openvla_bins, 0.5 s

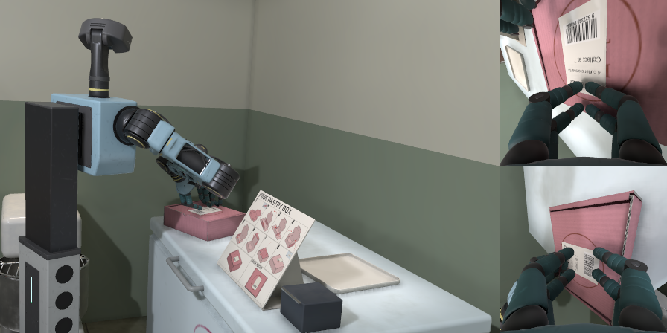R -186 131 2033, 44 70 56, -57 70 -43, 26, tips 19 -21 131, 19 21 131, -19 20 131, -19 -21 131. L -137 146 2152, 33 88 -34, -52 47 71, 2, tips 19 10 128, 19 -9 129, -19 -7 129, -19 10 126. Base. Camera 612, 6 -98 -17

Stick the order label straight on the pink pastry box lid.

148 138 99 135 122 128 32 128 129 129 128 130 129 128 129 129 128 125 129 141 125 120 126 116 104 0 128 120 126 128 139 124 128 140 123 128 117 124 128 128 128
